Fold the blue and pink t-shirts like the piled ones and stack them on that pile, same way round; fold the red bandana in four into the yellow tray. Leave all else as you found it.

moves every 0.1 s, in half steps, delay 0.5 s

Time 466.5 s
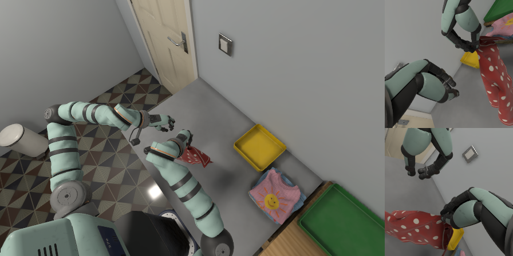C561 R471658325507599507546490588000t512537603i519544605m504544604e493646242 L453658342513599507407514466007t513471605i517452605m503452605e354629348

L496496497
R498496497 L497496499t500505500i500496500m500496500
L497496499t500504500i500496500m500496500
L496494500t500505500i500496500m500496500
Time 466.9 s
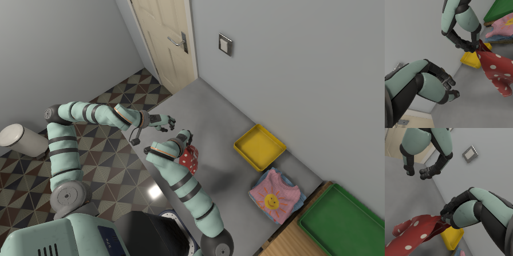C561 R471658325507599507546490588000t512537603i519544605m504544604e493646242 L453658343513599507407514466012t513473604i517448605m504448605e354629348

L494492501i500496500m500496500
L487490510t500503500
L476486518
L468482525t500502500i500498500m500498500
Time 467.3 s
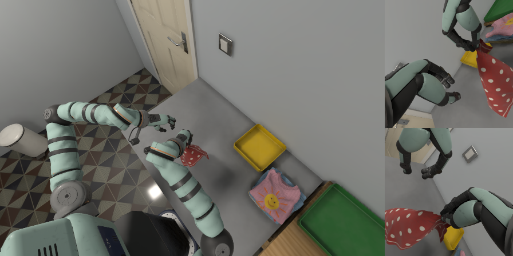C561 R471658325507599507546490588000t512537603i518544605m504544604e493646242 L452658343513599507407514466021t513477604i517444605m504444605e353629347

L464484529
L463490532
L465498531499496503500
L467506527497494504500
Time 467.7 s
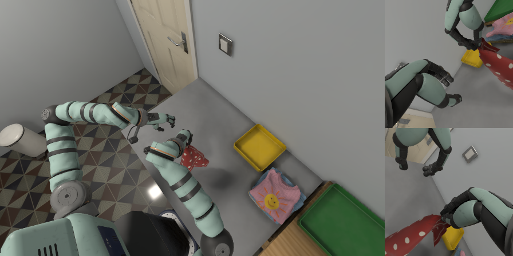C561 R471658325507599507546490588000t512537603i518544605m504544604e493646242 L450657345513599507407514466030t512482604i517439605m504439605e349628346

L467514527497494504500
L467522527497494504500
L467528527497492504500
L467532527497492504500
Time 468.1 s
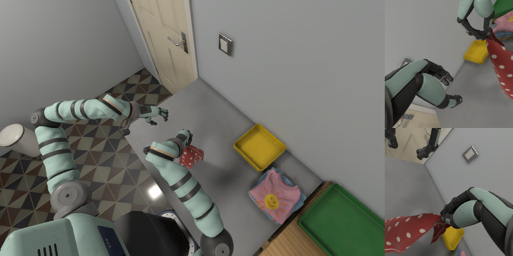C561 R471658325507599507546490588000t512537603i518544605m504544604e493646242 L443655351513599507407514466033t512483604i517438605m504438605e343627343

L467536527497494504500
L467538527499496503500
L468540525499496503500
L476534518499496503500
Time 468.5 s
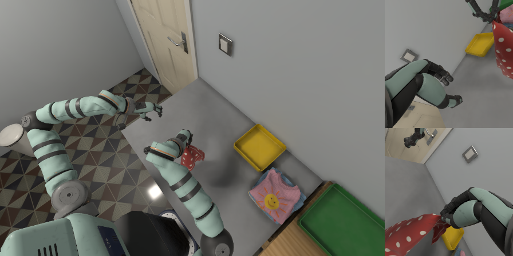C561 R471658325507599507546490588000t512537603i518544605m504544604e493646242 L435659359510599505409511461034t512483604i517438605m504438605e336626338

L488516507
hold
hold
hold
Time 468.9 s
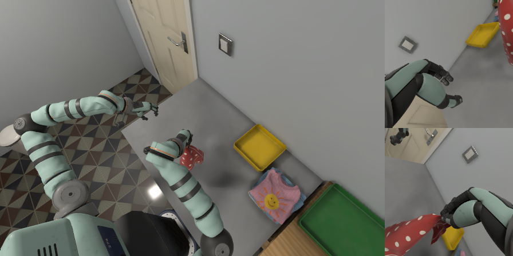C561 R471658325507599507546490588000t512537603i518544605m504544604e493646242 L429667365508600504410509458034t512483604i517438605m504438605e333625336

hold
hold
hold
hold
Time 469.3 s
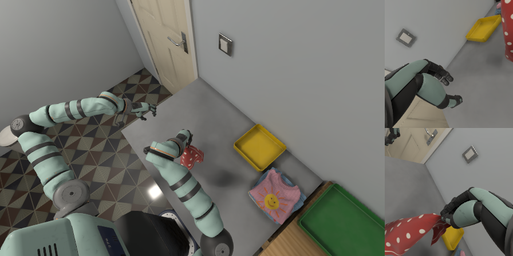C561 R471658325507599507546490588000t512537603i518544605m504544604e493646242 L425672368507600503411507456034t512483604i517438605m504438605e331624335

hold
hold
hold
hold
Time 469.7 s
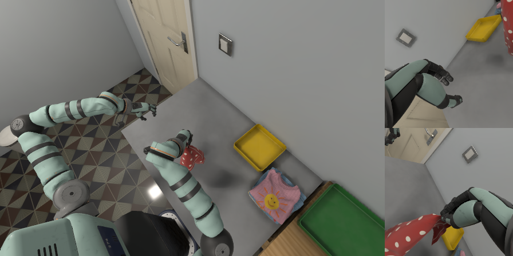C561 R471658325507599507546490588000t512537603i518544605m504544604e493646242 L425672368506600503411507456034t512483604i517438605m504438605e331624335

hold
hold
hold
hold
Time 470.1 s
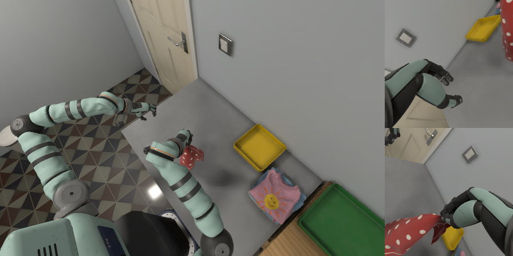C561 R471658325507599507546490588000t512537603i518544605m504544604e493646242 L425672368506600503411507456034t512483604i517438605m504438605e331624335

hold
hold
hold
hold
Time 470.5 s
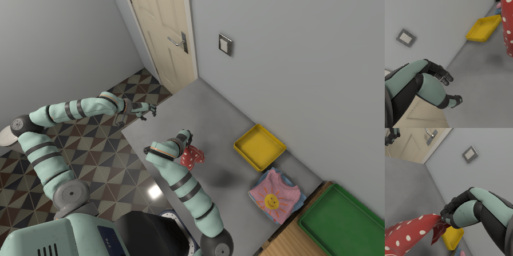C561 R471658325507599507546490588000t512537603i518544605m504544604e493646242 L425672368506600503411507456034t512483604i517438605m504438605e331624335

hold
hold
hold
hold
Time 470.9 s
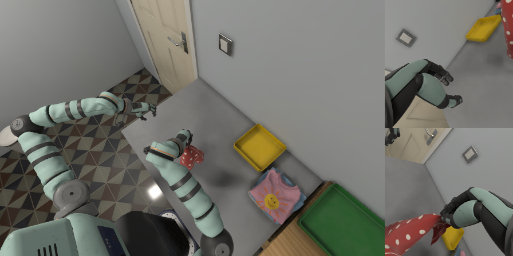C561 R471658325507599507546490588000t512537603i518544605m504544604e493646242 L425672368506600503411507456034t512483604i517438605m504438605e331624335

hold
hold
hold
hold
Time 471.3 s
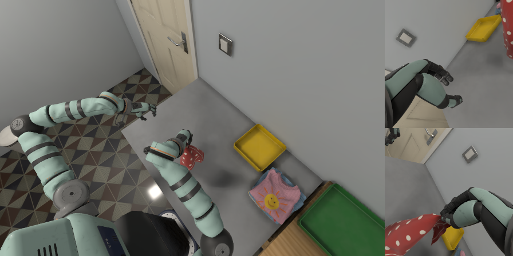C561 R471658325507599507546490588000t512537603i518544605m504544604e493646242 L425672368506600503411507456034t512483604i517438605m504438605e331624335

hold
hold
hold
hold
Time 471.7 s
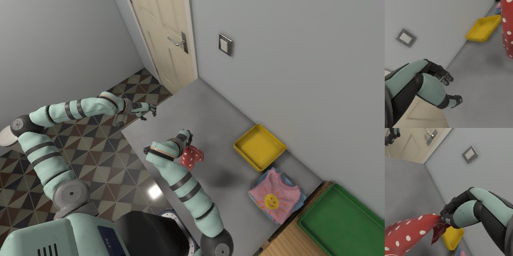C561 R471658325507599507546490588000t512537603i518544605m504544604e493646242 L425672368506600503411507456034t512483604i517438605m504438605e331624335

hold
hold
hold
hold
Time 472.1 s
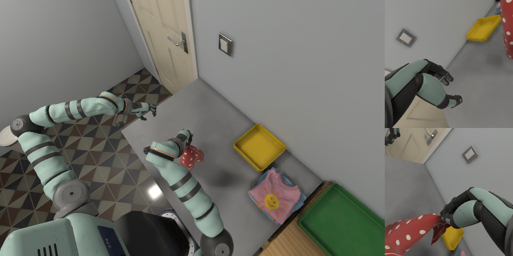C561 R471658325507599507546490588000t512537603i518544605m504544604e493646242 L425672368506600503411507456034t512483604i517438605m504438605e331624335

hold
hold
hold
hold
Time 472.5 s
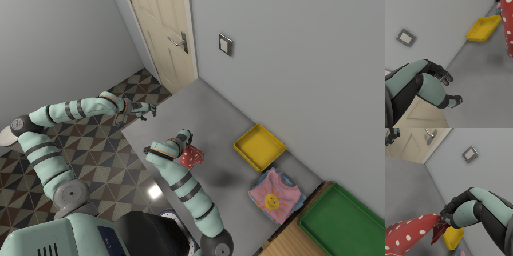C561 R471658325507599507546490588000t512537603i518544605m504544604e493646242 L425672368506600503411507456034t512483604i517438605m504438605e331624335

hold
hold
hold
hold
hold
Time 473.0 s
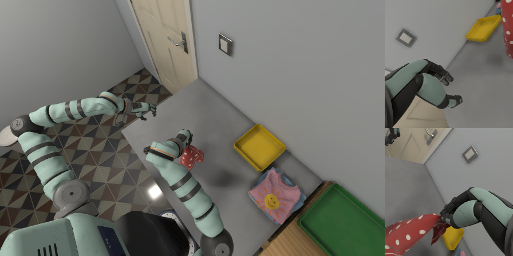C561 R471658325507599507546490588000t512537603i518544605m504544604e493646242 L425672368506600503411507456034t512483604i517438605m504438605e331624335

hold
R494498506500496500500
R487500514501490502500
R485502515501488502500
R488504511500490500500 L501498497
R490504510501490502500
R491504509499488503500 L500498496
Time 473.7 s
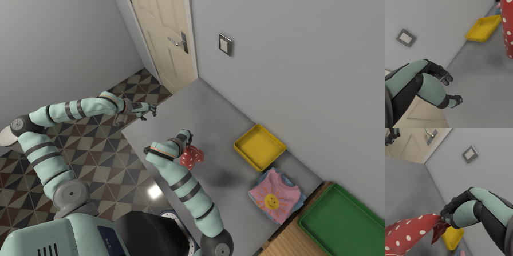C561 R471658325507599507546490588000t512537603i518544605m504544604e493646242 L425672368506600503411507456034t512483604i517438605m504438605e331624335

R493504504499488503500 L502498495
R495506503501488502500 L502498495
R497508502501488502500 L502498495500502500500
R497508499499488503500 L502500495
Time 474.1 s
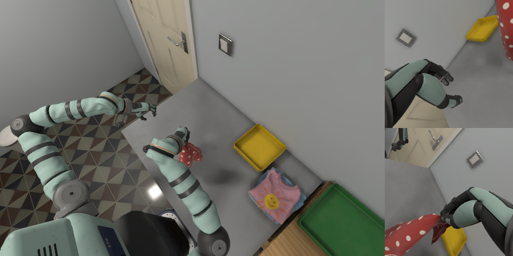C561 R468659329506600507539491592000t512537603i518544605m504544604e491647244 L425672368506600503411507456034t512483604i517438605m504438605e331624335

R500510496500488500500 L502500495
R502512492500490500500 L502500495
R509514483501492502500e519512485 L502500495
R514514476501492502500e525512479 L503500494
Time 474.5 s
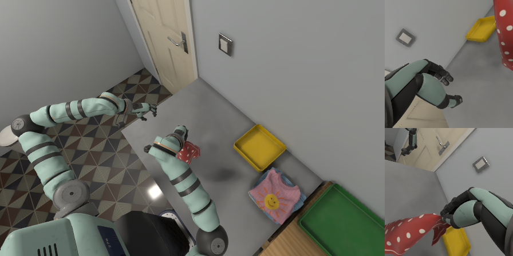C561 R467661331504600507531492595000t512537603i518543605m504544604e490649245 L426672368506600503411507456034t512483604i517438605m504438605e332625335

R519516469500492500500 L503500494500502500500
R521520463502492499500 L503500494
R523522460502492499500 L503502494
R527522458500492500500 L503502494
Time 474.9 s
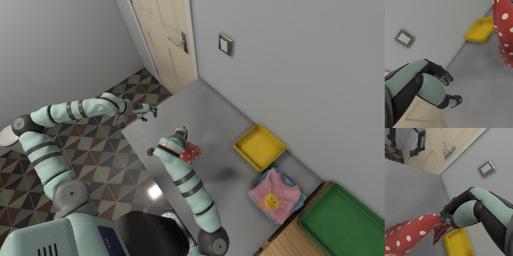C561 R467665331502600507522492597000t512537603i518543605m504544604e493653243 L426673367506600503410507457034t512483604i517438605m504438605e332625335

R526520460500492500500 L503502494
R524520461500492500500 L503502494
R522522465500494500500 L503502494500502500500
R520522466 L504502491
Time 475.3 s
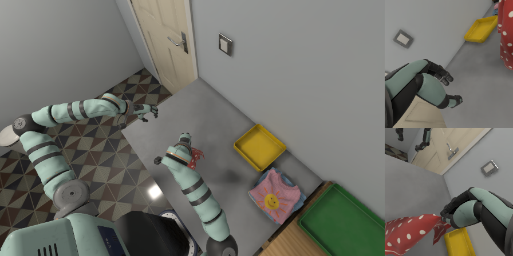C561 R471669324502600509516491598000t512537603i518543605m504544604e499658236 L427674367506600503410507457034t512483604i517438605m504438605e332625336

R522522465 L504502491
R522522465500498500500 L503502494
R520522466 L503502494
R519522464 L505504493500502500500
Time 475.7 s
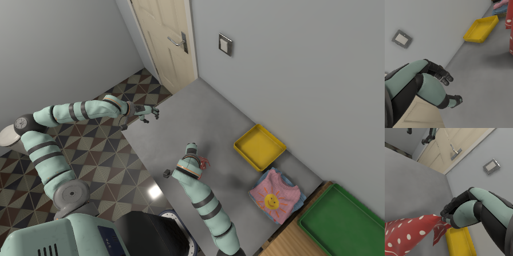C561 R476674317501600509511491599000t512537603i518543605m504544604e504663229 L428675366506600503410507457034t512483604i517438605m504438605e333625336

R519522464500498500500 L504504491
R520522466 L504504491
R522524465 L506504490
R521524463501498502500 L509506491
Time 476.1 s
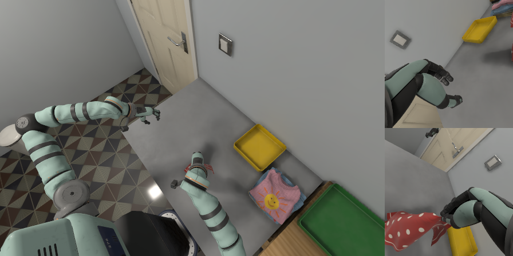C561 R481680309501600510509490599000t511537603i518543604m504544604e509670219 L429677365506600503409507458034t512483604i517438605m504438605e333626337

R519524464e504532461 L509506491
R520524466 L508506489500502500500
R520524466502500499500 L508508489
R518524467 L508508489
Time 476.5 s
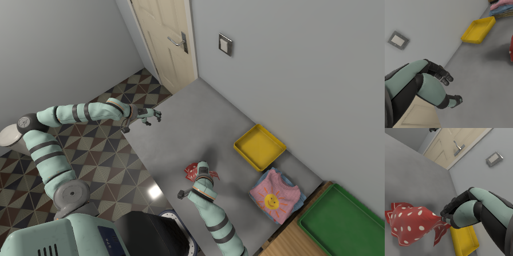C561 R486686302501599510508490599000t511537603i518543604m504544604e511675211 L430678364506600503409507459034t512483604i517438605m504438605e334627338

R520524466 L508508489
R520524466 L509508488
R518526467 L511508487502502499500
R518526467502500499500 L511510487
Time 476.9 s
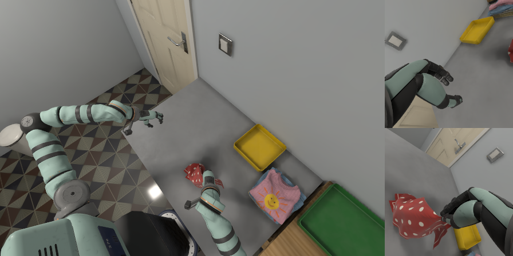C561 R490692295500599511507489599000t511537603i518543604m504544604e512681202 L432680362506600503409507460034t512483604i517438605m504438605e336628339

R518526467 L509510488
R518526467 L508510486
R517524468 L510510485
R517524468 L511510487500502500500
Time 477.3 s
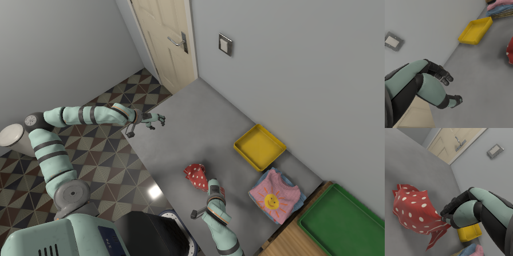C561 R494697289501599512507488599000t511537603i518543604m504544604e512684195 L434683360506600503409507460034t512483604i517438605m504438605e337629340

R517524468502500499500 L511512487
R518524470e486520462 L511512487
R516524471 L511510487
R516524471501500502500 L511512487
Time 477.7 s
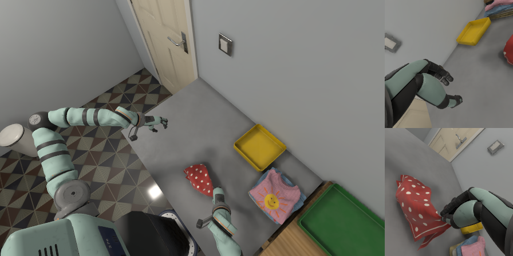C561 R498704282501599512507488599000t511537603i518543604m504544604e511688186 L436686358507600503408508461034t512483604i517438605m504438605e339631342

R516524471 L513512486500502500500
R514522472502500499500 L512512484e517508509
R515522473 L510512485e518506508
R515522473500502500500 L511510487
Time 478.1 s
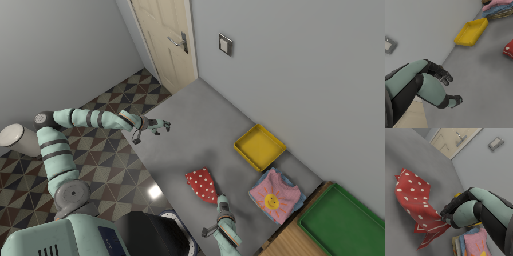C561 R502710275502599513506487599000t511537603i518543604m504544604e509691177 L439689356507600503408507461034t512483604i517438605m504438605e341633344

R513522474 L511512487
R513522474500502500500 L511512487
R513522474 L511512487
R512520477500502500500 L511512487500502500500
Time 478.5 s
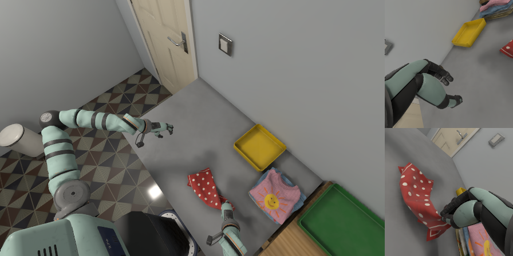C561 R505715269501599514507486599000t511537603i518543604m504544604e506694169 L441692353507600503408507462034t512483604i517438605m504438605e344635346

R512518477 L509510488
R511520478 L509510488
R511520478500502500500 L509510488
R511518478 L509510488
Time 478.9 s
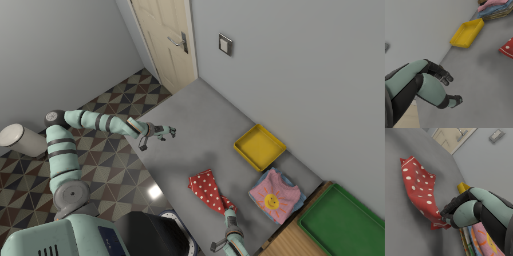C561 R509721264501599514508486599000t511537603i518543604m504544604e504695163 L444696350507600503408507462034t512483604i517438605m504438605e347637347

R509516479 L509510488
R508516482 L508510489
R505510488 L505504493
hold
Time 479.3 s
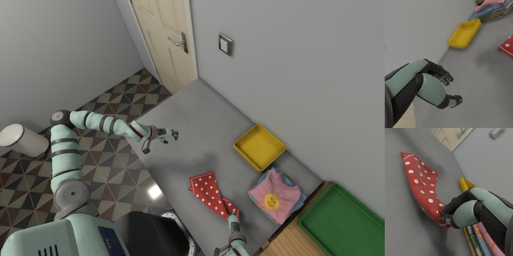C561 R512727259501599514509486599000t511537603i518543604m504544604e501696157 L447699348507600503407507463034t512483604i517438605m504438605e351640349

hold
hold
hold
L499498498
